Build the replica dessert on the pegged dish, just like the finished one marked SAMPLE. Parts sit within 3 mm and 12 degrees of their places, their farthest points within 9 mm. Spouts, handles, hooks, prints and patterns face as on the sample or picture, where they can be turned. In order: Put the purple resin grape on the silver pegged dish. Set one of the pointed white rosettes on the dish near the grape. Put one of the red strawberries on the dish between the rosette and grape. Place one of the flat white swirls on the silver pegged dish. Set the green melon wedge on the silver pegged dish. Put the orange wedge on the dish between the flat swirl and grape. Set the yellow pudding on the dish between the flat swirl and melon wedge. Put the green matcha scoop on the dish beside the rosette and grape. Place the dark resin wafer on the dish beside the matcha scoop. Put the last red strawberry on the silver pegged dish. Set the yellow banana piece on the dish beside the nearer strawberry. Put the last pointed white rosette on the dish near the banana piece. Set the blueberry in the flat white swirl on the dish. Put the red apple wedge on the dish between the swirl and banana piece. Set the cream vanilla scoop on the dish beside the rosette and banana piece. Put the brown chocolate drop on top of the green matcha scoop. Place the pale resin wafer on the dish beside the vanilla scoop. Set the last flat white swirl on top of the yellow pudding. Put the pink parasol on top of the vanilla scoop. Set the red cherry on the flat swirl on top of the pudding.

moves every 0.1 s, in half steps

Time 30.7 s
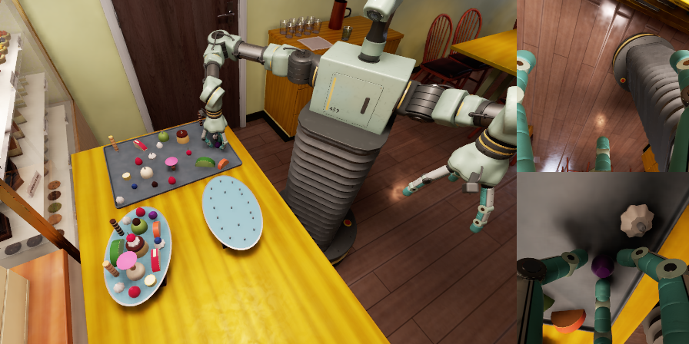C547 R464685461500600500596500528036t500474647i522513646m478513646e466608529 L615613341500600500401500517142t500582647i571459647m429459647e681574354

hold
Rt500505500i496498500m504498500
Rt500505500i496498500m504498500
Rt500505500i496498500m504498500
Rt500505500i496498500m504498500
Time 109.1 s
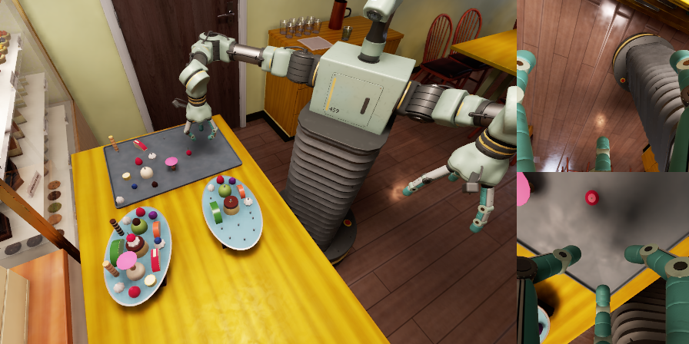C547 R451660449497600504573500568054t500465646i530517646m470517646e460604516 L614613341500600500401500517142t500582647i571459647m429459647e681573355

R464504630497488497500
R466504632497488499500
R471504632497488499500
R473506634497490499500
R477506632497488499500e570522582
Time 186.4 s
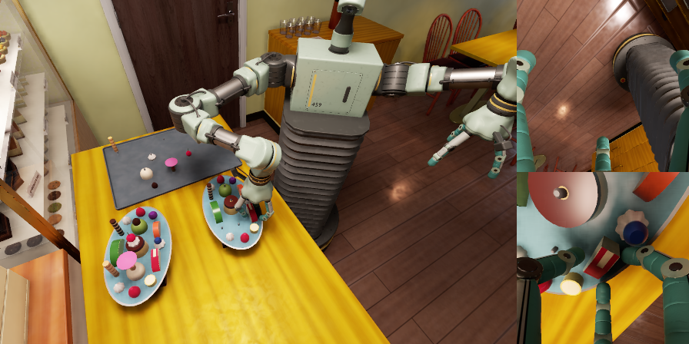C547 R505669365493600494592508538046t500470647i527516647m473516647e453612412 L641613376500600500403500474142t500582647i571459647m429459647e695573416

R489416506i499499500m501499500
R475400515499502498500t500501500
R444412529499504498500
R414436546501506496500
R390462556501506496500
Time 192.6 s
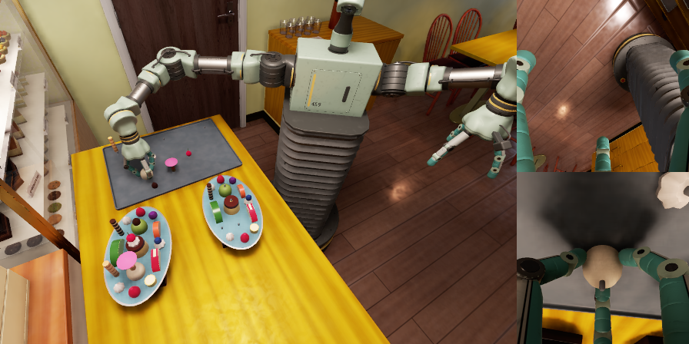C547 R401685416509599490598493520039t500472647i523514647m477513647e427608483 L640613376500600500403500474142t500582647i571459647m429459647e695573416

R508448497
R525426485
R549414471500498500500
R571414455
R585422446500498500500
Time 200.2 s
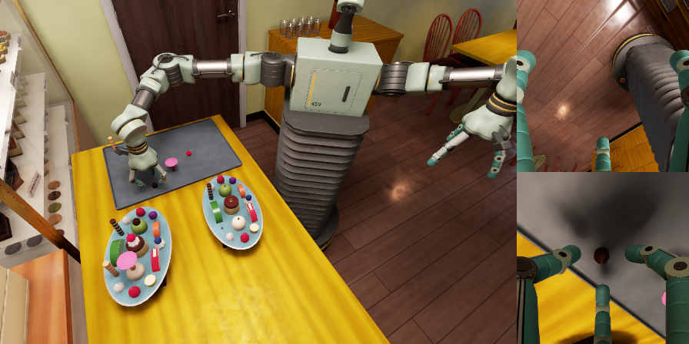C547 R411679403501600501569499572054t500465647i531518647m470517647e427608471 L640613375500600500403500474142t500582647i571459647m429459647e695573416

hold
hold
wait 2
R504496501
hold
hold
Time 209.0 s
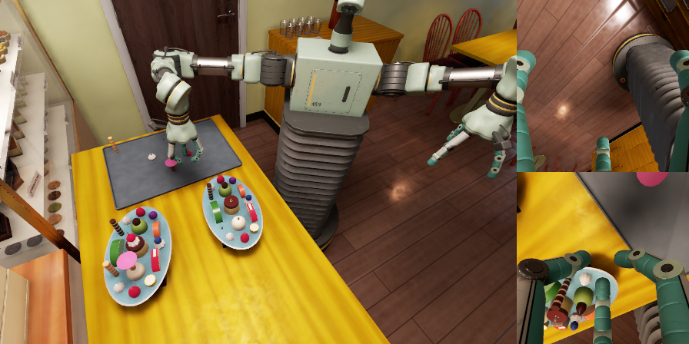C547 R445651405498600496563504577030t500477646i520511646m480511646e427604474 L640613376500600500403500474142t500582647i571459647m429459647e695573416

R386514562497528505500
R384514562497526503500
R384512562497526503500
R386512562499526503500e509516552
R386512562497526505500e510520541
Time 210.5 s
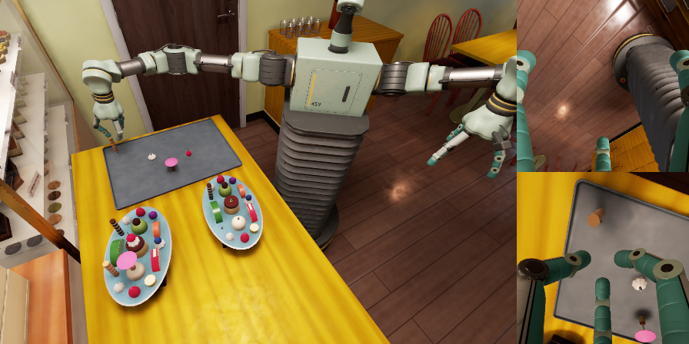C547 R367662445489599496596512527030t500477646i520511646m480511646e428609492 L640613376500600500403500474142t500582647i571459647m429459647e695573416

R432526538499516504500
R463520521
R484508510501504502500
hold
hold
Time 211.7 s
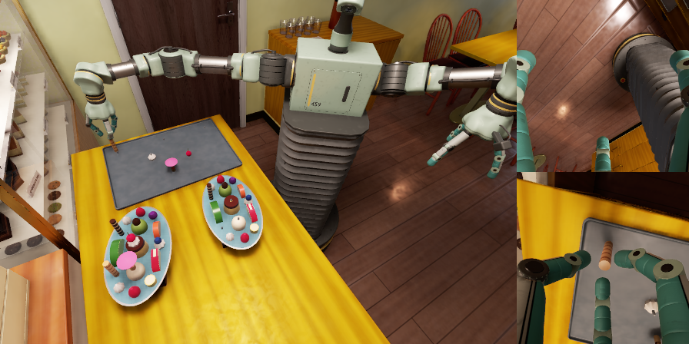C547 R358666450487599497597513520030t500477646i520511646m480511646e427608486 L640613376500600500403500474142t500582647i571459647m429459647e695573416

hold
R506500498
R509504497499500503500t500503499i496498498m504498498
R509514497t500502500i499500500m501500500
R506522500t500502499i497498499m503499499
R504528501t500504499i494497498m506497498
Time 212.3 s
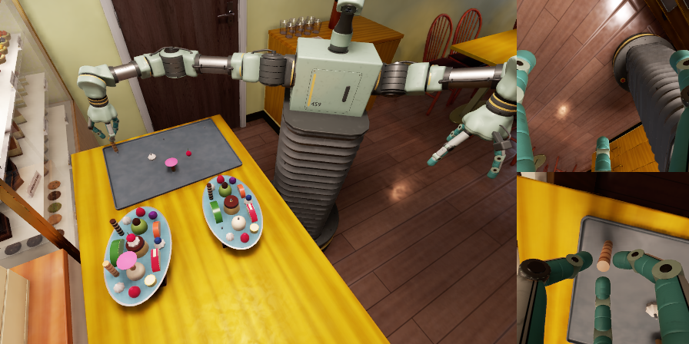C547 R359669449486599497597514520026t500479646i518510646m482511646e427609487 L640613376500600500403500474142t500582647i571459647m429459647e695573416

R503530501500502500500t500498501i502501501m498501501
R503522501t500501500i499499500m501499500
R503514501t500498501i504502502m497502502
Rm498501501
hold
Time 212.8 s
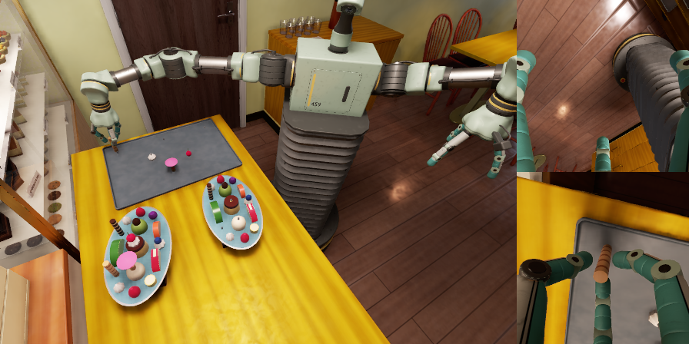C547 R359674449486599497597514519027t500479646i519511646m482511646e427609487 L640613376500600500403500474142t500582647i571459647m429459647e695573416

hold
Rt500503500i497498500m503498500
Rt500504500i496498500
Rt500504500i496498500m504498500
Rt500504500i496498500m504498500
Rt500504500i496498500m504498500
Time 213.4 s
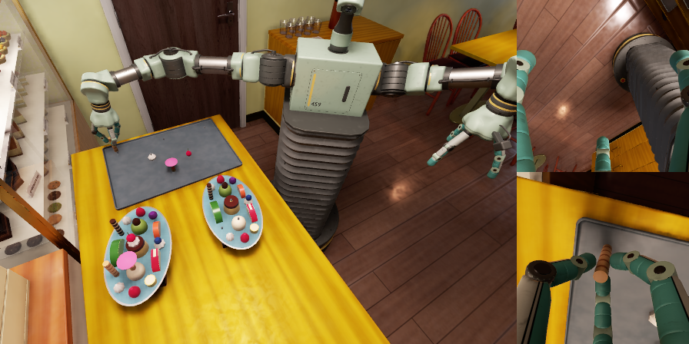C547 R359674449486599497597514519017t500484646i514508647m486508646e427609487 L640613376500600500403500474142t500582647i571459647m429459647e695573416

Rt500504500i496498500m504498500
Rt500504500i496497500m504498500
Rt500502500i498499500m502499500
Rt500504498i493496496m506496496
Rt500509495i487493492m513492492
Rt500513492i482490488m517490488
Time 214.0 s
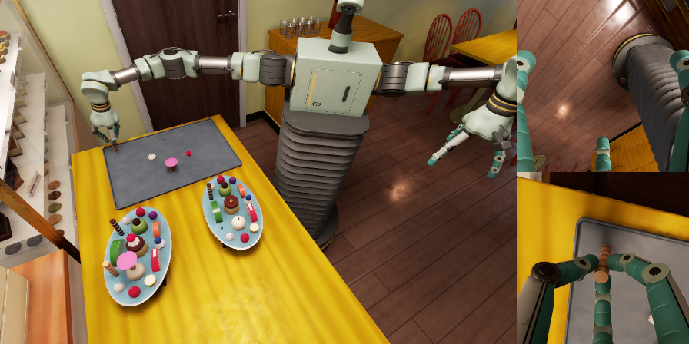C547 R359674449486599497597514519011t500487646i511506646m488507646e427609487 L640613376500600500403500474142t500582647i571459647m429459647e695573416

R503488501t500513493m517491489
R503476501t500512494i484491490m516491490
R503460501
R503452503
R503460503
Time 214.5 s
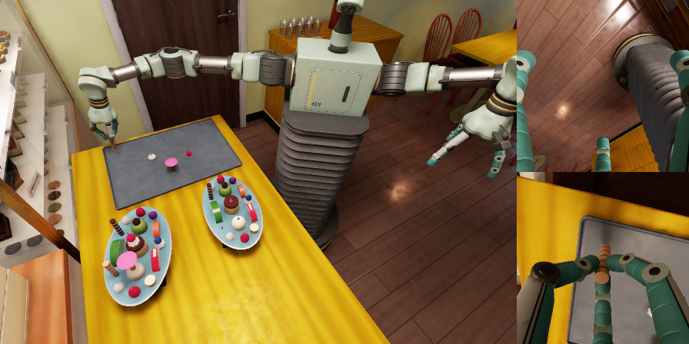C547 R359669449486599497597514519009t500487646i511506646m489506646e427609487 L640613376500600500403500474142t500582647i571459647m429459647e695573416

hold
hold
hold
hold
R521488487500498500500
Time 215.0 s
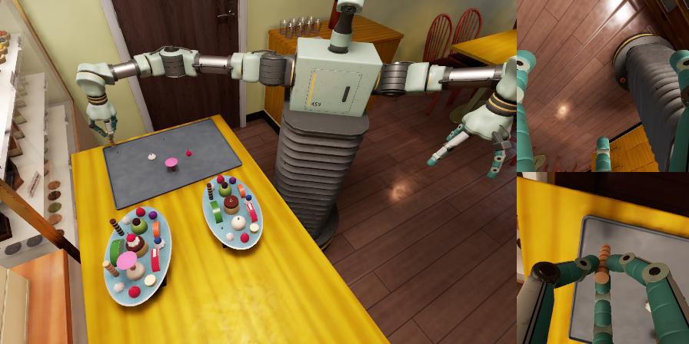C547 R359667449486599497597514519009t500487646i511506646m489506646e427608487 L640613376500600500403500474142t500582647i571459647m429459647e695573416

R540482470500496500500
R569476449500494500500
R586476435500492500500
R600478426499492498500
R603480423501492497500e501502496
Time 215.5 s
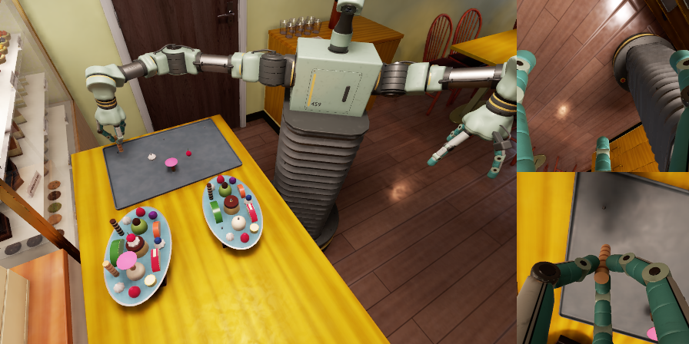C547 R375663436486599497596514524009t500487646i511506646m489506646e428609492 L640613376500600500403500474142t500582647i571459647m429459647e695573416

R604480421501492497500e499502485
R603480419499492498500
R604480421499492498500
R603480423499492498500
R603480423499492498500
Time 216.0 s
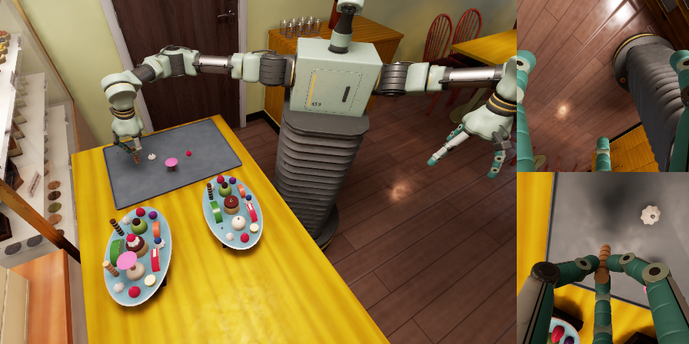C547 R398659418487599496595513530009t500487646i511506646m489506646e427608488 L640613376500600500403500474142t500582647i571459647m429459647e695573416

R603480423499492498500
R604480421501490497500
R604480421501490497500
R604480421501492497500
R603480423499492498500
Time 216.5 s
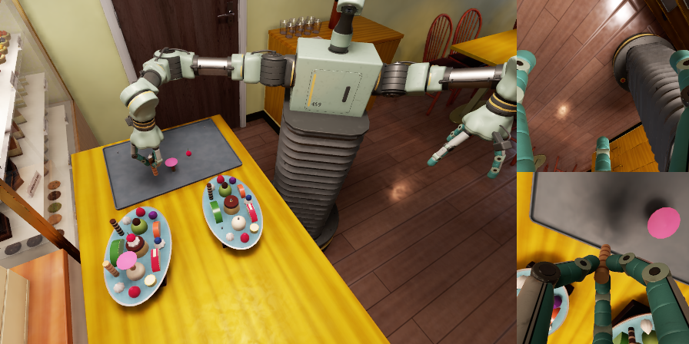C547 R420655400488599496593512536009t500487646i511506646m489506646e427605474 L640613376500600500403500474142t500582647i571459647m429459647e695573416

R603480423500492500500e509474415
R603480423500492500500e512472410
R602478421500492500500e517470406
R603480423499492498500
R603480423499492498500
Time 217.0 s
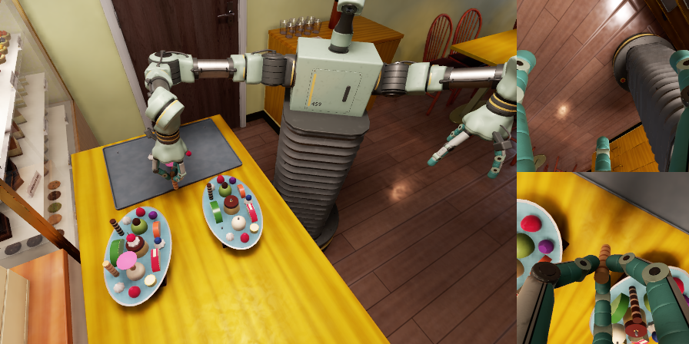C547 R443652383489599496590512542009t500487646i511506646m489506646e429599455 L640613376500600500403500474142t500582647i571459647m429459647e695573416

R603480423499492498500
R602480421499490498500
R602480421502490499500
R603480423502492499500
R603482423500492500500
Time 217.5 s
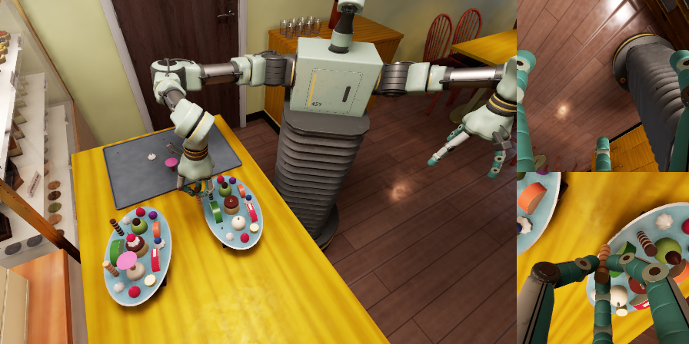C547 R465648365490599496587511548009t500487646i511506646m489506646e439595432 L641613375500600500403500474142t500582647i571459647m429459647e695573416

R601488424499492498500
R596500428499492498500
R569522449499494498500
R539540472
R512538492
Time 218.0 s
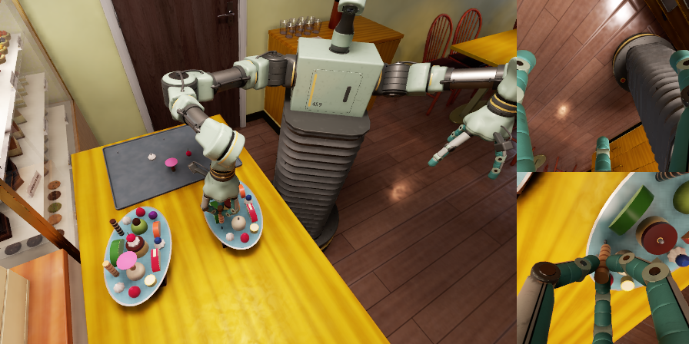C547 R482652353490599496585510552009t500487646i511506646m489506646e450596416 L641613375500600500403500474142t500582647i571459647m429459647e695573416

hold
hold
hold
hold
hold
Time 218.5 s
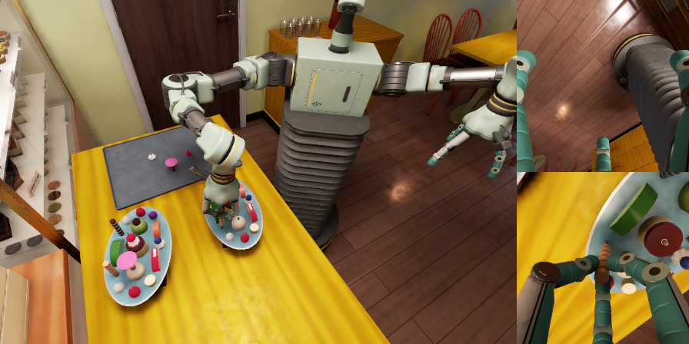C547 R482653352491599496585510552009t500487646i511506646m489506646e450597415 L641613376500600500403500474142t500582647i571459647m429459647e695573416

hold
R499498503
R497498503
hold
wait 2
R501510502
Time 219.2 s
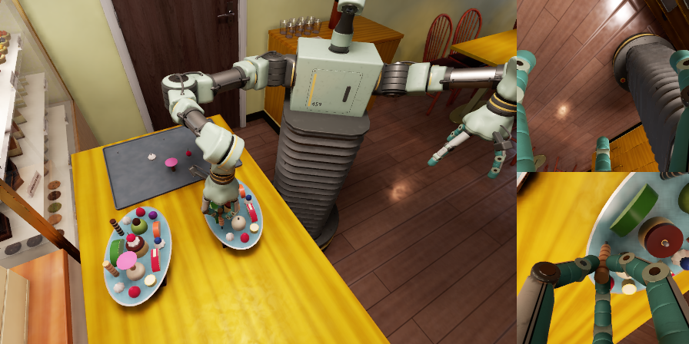C547 R481653352491599496585510552009t500487646i511506646m489506646e450597416 L641613376500600500403500474142t500582647i571459647m429459647e695573416

R500520500
R500526500
R500522500
R501518502
R501516502
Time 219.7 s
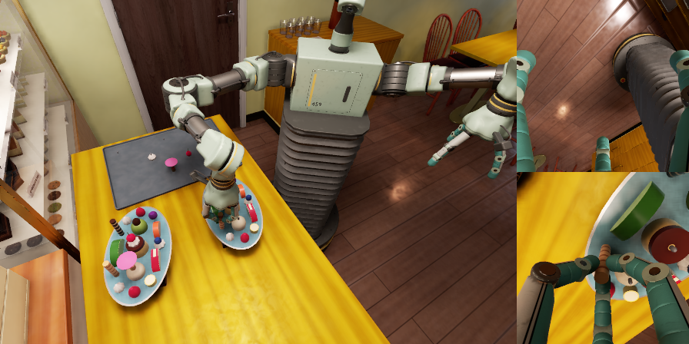C547 R481658352491599496585510552009t500487646i511506646m489506646e450600415 L641613375500600500403500474142t500582647i571459647m429459647e695573416

R499518503
R499522504
R497520503
hold
R497514503
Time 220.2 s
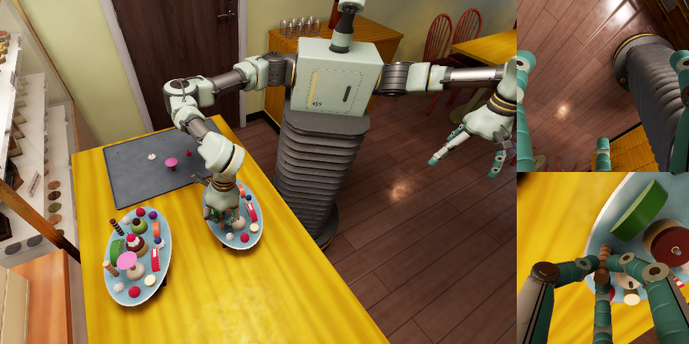C547 R481660352491599495585511552009t500487646i511506646m489506645e450602415 L641613376500600500403500474142t500582647i571459647m429459647e695573416

hold
hold
R499504503500500500500t500509495i488494493m512494493
R499498503t500503499i496498498m504498498
R499496503t500499500i501500500m499500500
R499492503t500498500i501501500m498501500
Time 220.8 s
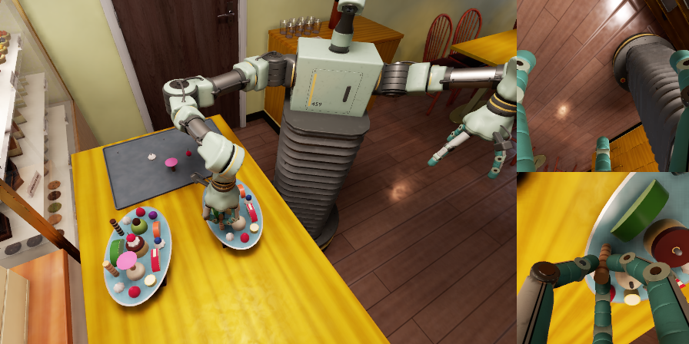C547 R481660352491599495585511552011t500486646i512506646m488507646e450601415 L641613375500600500403500474142t500582647i571459647m429459647e695573416

R501472502t500497500i502501500m497501500
R499448504t500496500i503502500m497502500
R490420514t500488500i511507500m490506500
R474416530500498500500t500488500i512507500m489506500
R449444555499496498500t500490501m491505501
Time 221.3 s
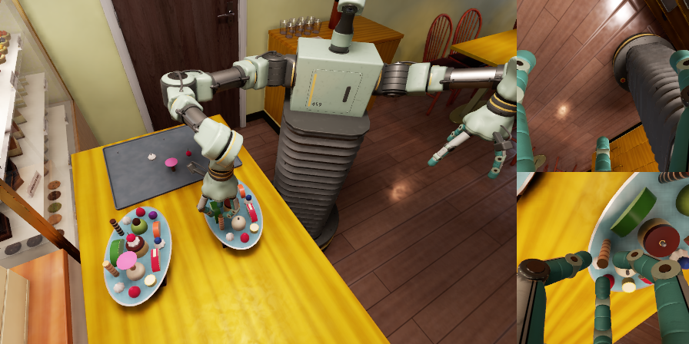C547 R480649354491599495585511552032t500475646i520512646m480512646e449595417 L641613375500600500403500474142t500582647i571459647m429459647e695573416

R429484577501494497500m495503501
R415516592503494497500
R412526595503494497500
R412528595501494497500
R416528594501494497500
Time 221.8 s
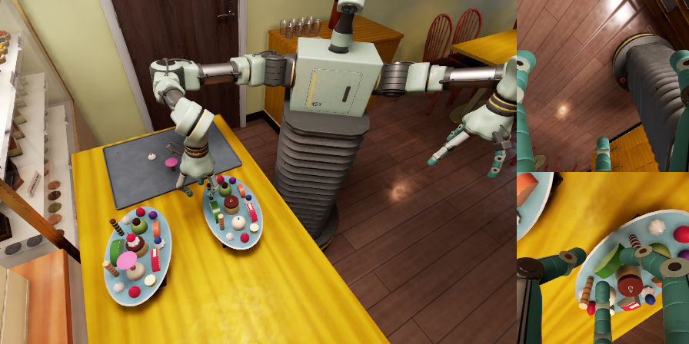C547 R462650372493600496583508556042t500471647i525514646m475514647e436597438 L640613376500600500403500474142t500582647i571459647m429459647e695573416

R415526592501494497500
R416526594503494497500
R414526595503494497500
R416528594502494499500
R415528592502494499500
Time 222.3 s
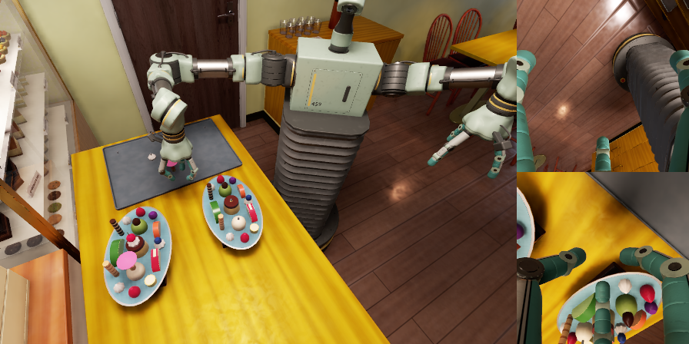C547 R443657392495600496580506560042t500471647i525514646m475514647e428602462 L640613376500600500403500474142t500582647i571459647m429459647e695573416

R415526592502494499500
R415526592503494497500
R416526594503494497500
R416526594501494497500
R416526594502494499500e510520579
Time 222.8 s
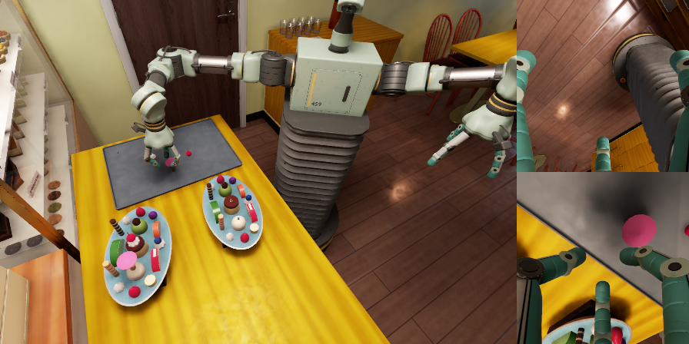C547 R424663412498600498577503563042t500471647i525514646m475514647e427607484 L640613376500600500403500474142t500582647i571459647m429459647e695573416

R415526592502494499500e512520574
R415526592502494499500e512522561
R417526591501494497500
R418528589503494497500
R433532575
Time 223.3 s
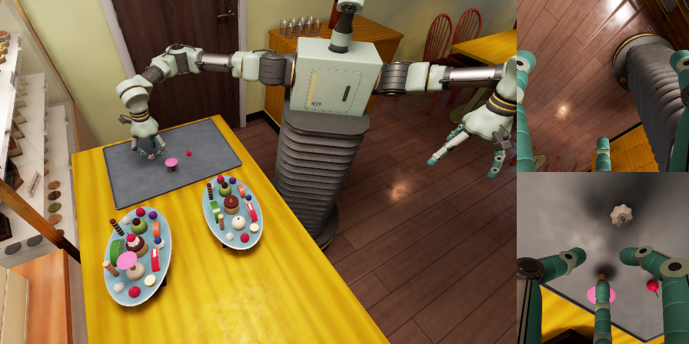C547 R405670432500600499574501567042t500471647i525514646m475514647e430611499 L640613376500600500403500474142t500582647i571459647m429459647e695573416

R451534556502496499500
R475524532
hold
hold
hold
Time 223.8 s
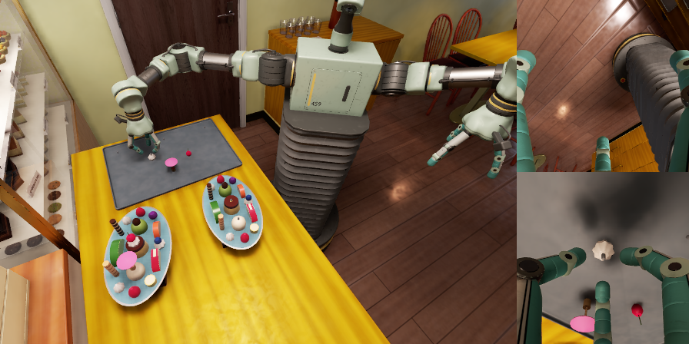C547 R398675440500600500573500568042t500471647i525514646m475514647e430611502 L640613376500600500403500474142t500582647i571459647m429459647e695573416

hold
hold
R504496501
hold
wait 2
R504518501500502500500
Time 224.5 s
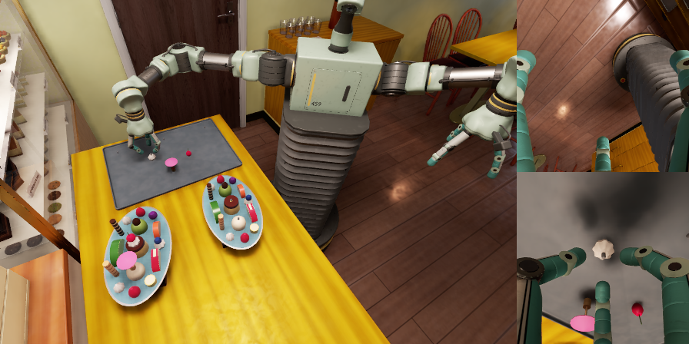C547 R398675440500600500573500568042t500471647i525514646m475514647e430611502 L640613376500600500403500474142t500582647i571459647m429459647e695573416

R504538501500504500500
R504552501
R503548501
R501534504
R501520504
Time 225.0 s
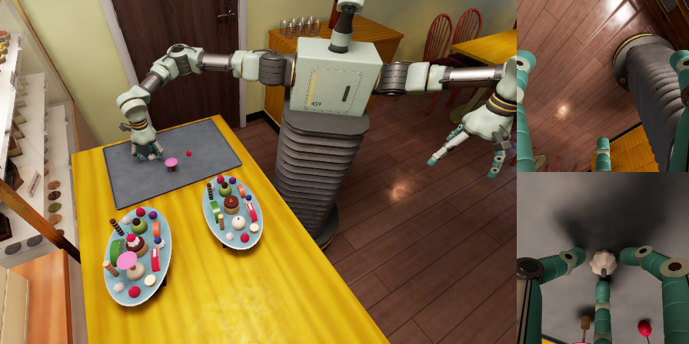C547 R399685440500600500574500567042t500471647i525514646m475514647e430612501 L640613376500600500403500474142t500582647i571459647m429459647e695573416

R501508502
R503502501
hold
hold
Rt500506500i497498501m505497500
hold
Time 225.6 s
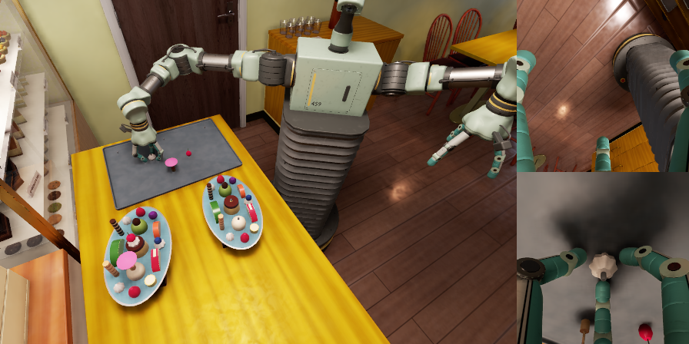C547 R399686440500600500574500567039t500474647i524514647m476514647e430612501 L640613376500600500403500474142t500582647i571459647m429459647e695573416

Rt500506500i496498501
Rt500506500i495497500m505497500
Rt500506500i494497500m505497500
Rt500506500m505497500
Rt500502498i496498498m503498498
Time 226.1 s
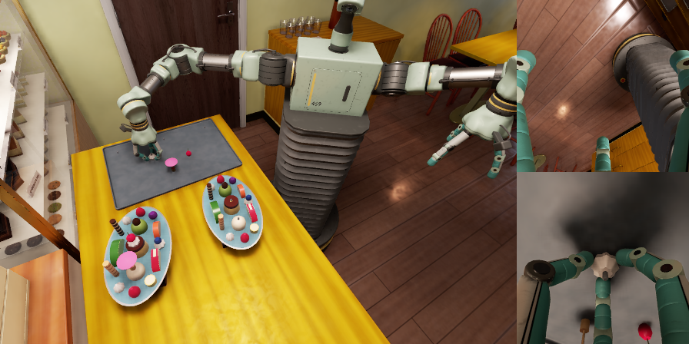C547 R399686440500600500574500567028t500480648i521512648m481511648e430612501 L640613376500600500403500474142t500582647i571459647m429459647e695573416

Rt500505497i491495496m507496496
Rt500507496i489494494m510494494
hold
R503482501i490495496m509495496e501506502
R503458501
